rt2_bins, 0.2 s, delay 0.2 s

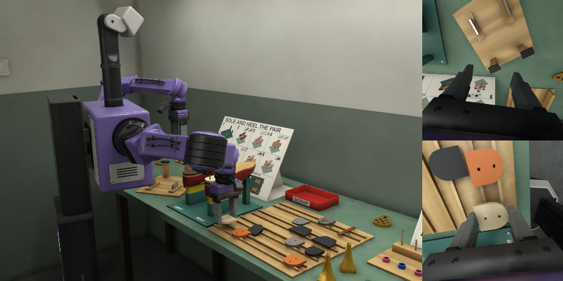R 342 -247 48, 0 0 -100, -97 -24 0, 54. L 360 260 210, 0 0 -100, -14 99 0, 68. Base. Camera -201 -1442 621, 37 90 -23, 92 -39 -3

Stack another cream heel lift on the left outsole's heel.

0 127 134 163 128 128 128 120 128 128 128 128 128 128 71 128 128 128
